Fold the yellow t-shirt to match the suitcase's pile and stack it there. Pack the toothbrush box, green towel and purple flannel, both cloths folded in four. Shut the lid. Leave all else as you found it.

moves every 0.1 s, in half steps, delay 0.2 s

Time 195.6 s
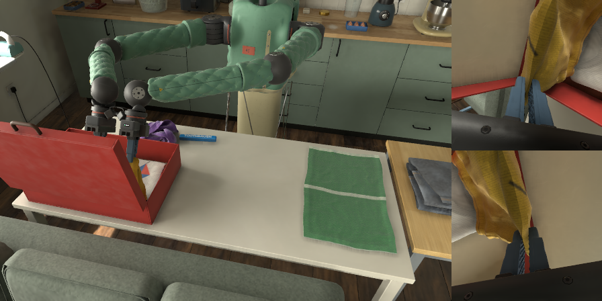C541 R396685453488581442484441421008e370656606 L425685448488581442515559579007e548640533

R510512539 L510510537
R510514537 L508516540
R508514536e491506515 L510516537
R510516535502500500500 L510516537502500500500
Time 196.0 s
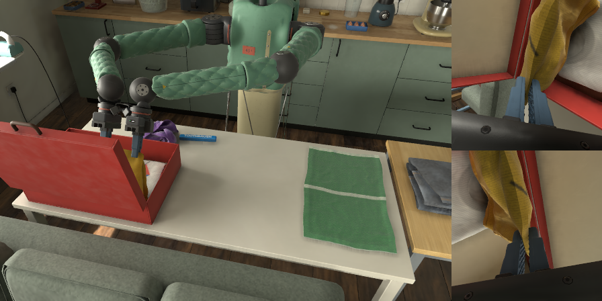C541 R398688462488581442484441421008e367658613 L426688456488581442516559579007e553638530

R510516537 L510518537
R508518538 L510520537e494518498
R508520536 L510520535502500500500e496514500
R508522536502500498500 L510520533
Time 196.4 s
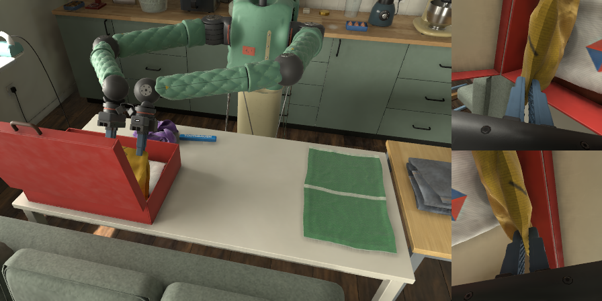C541 R400692469488581443484442420008e363659619 L428693464488581443516558580007e557640529

R510524533504500498500 L510522533504500498500
R510524531504500500500 L508524534
R508524532504500500500 L508526532504500500500
R508524532504500500500 L508528532506500500500
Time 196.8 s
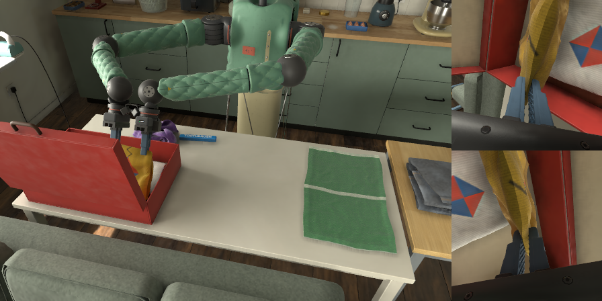C541 R401698476489583445484444419008e361661624 L429698471489582444516557581007e560640528

R508526530504500500500 L508526532
R510528531504500500500 L510528531504500500500
R508528532504500498500 L510528529504500500500
R508526530506500498500 L510526529506500498500e486526501
